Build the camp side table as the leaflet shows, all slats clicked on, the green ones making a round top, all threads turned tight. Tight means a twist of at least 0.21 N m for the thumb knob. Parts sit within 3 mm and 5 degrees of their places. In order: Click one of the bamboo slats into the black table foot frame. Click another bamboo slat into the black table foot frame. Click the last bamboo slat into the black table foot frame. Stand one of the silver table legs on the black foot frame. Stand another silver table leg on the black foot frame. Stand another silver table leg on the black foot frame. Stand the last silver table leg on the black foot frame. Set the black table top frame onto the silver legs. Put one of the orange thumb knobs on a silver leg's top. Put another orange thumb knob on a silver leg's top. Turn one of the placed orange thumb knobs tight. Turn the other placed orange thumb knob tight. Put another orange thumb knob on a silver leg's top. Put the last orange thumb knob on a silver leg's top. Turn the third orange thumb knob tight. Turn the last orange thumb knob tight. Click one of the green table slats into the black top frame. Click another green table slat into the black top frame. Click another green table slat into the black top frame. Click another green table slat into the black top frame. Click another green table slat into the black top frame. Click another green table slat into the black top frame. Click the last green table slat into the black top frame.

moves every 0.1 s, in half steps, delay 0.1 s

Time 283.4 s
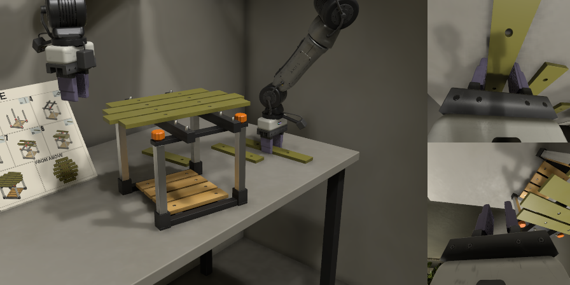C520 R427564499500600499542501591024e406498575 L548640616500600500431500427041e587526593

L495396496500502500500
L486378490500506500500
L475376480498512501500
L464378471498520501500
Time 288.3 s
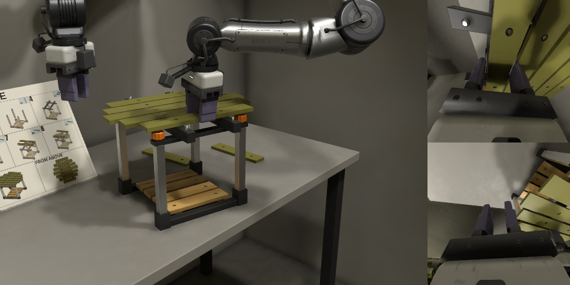C520 R427564499500600499542501591024e406498575 L493579514495599509448489585047e577530513

L500486500486500493500
L502490499490500495500
hold
hold
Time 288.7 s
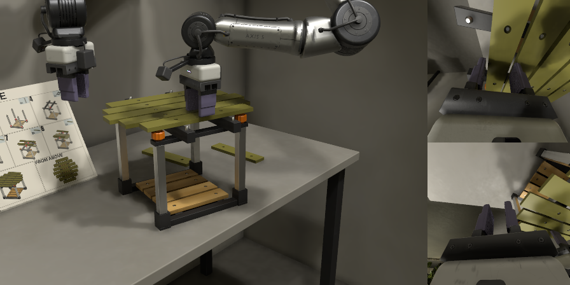C520 R427564499500600499542501591024e406498575 L493577514499600500447500585047e575531513

L500500500500500500477
hold
hold
hold
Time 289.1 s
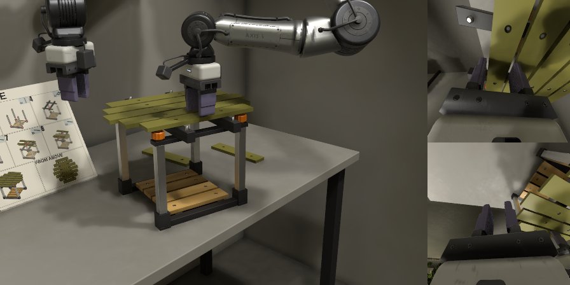C520 R427564499500600499542501591024e406498575 L493577514500600500447500585040e575531513

hold
hold
hold
L497504499
L496510498
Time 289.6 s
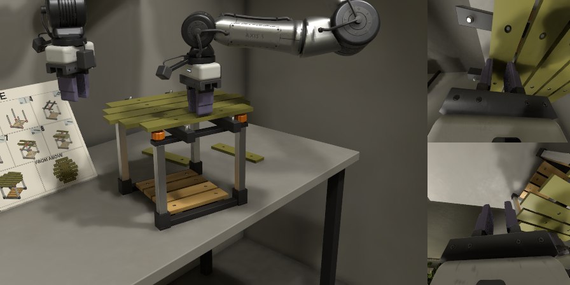C520 R427564499500600499542501591024e406498575 L493577514500600500447500585024e575531513

L496516498
L499520498e497504509
L500520500
L500526500
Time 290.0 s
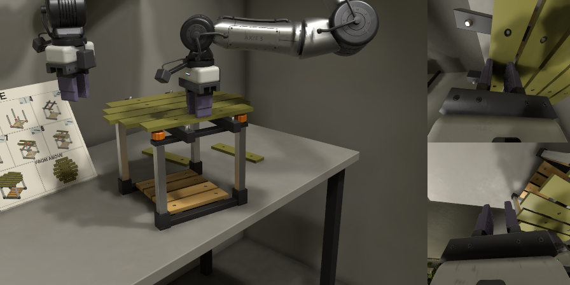C520 R427564499500600499542501591024e406498575 L492578514500600500447500585024e574531514

hold
hold
hold
L500508500
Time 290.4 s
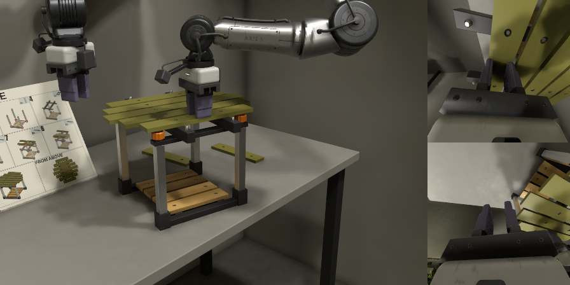C520 R427564499500600499542501591024e406498575 L492579514500600500447500585024e574531514

L498490504500496500500
L492462517500484500500
L483438537500468500528e479518530
L473442569500454500500e466532562
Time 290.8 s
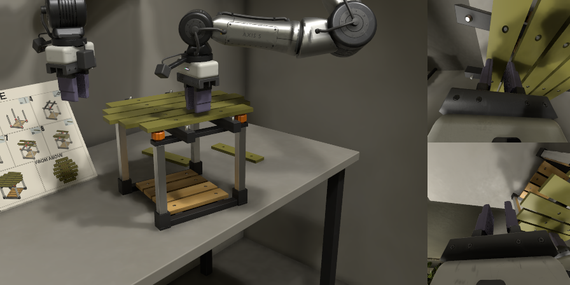C520 R427564499500600499542501591024e406498576 L492576515500600500444500583024e574532514

L466462598500446500500e455540589
L469482618500444500500e455538605
L473492622499446498500e463530612
L482502621499446498500e475522616
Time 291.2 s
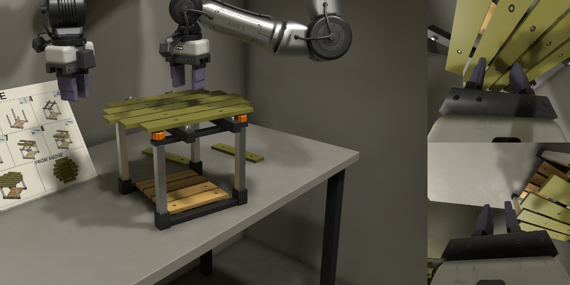C520 R427564499500600499542501591024e406498575 L486567533500600500418499558047e566539530

L489508624500446500500e487512620
L501516623500448500500e503504619
L510520622500448500500e516494618
L519526619500446500500e528484615
